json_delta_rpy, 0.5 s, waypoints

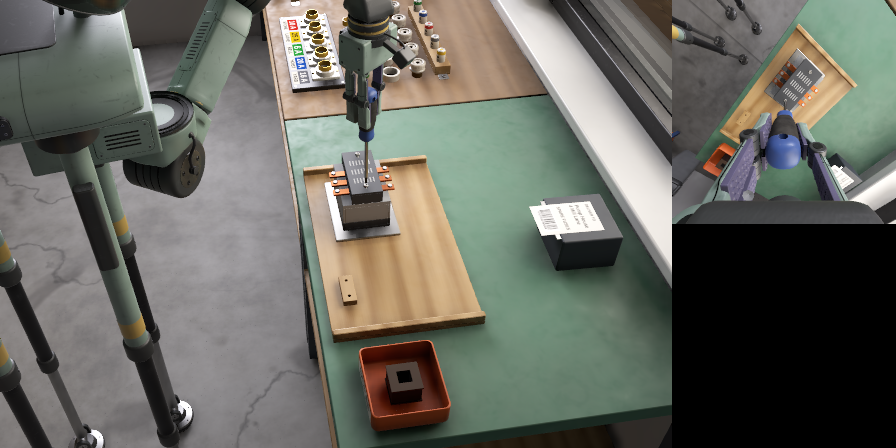R 567 -108 280, 0 0 -100, 86 52 0, 31. Base. Camera 219 -1094 1012, 20 69 -69, 96 -30 -1

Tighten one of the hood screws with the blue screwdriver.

{"arm": {"position": {"x": 3.8, "y": 0.4, "z": -0.5}, "rotation": {"roll": 0.1, "pitch": 0.0, "yaw": 69.1}, "grip": 0.18}}
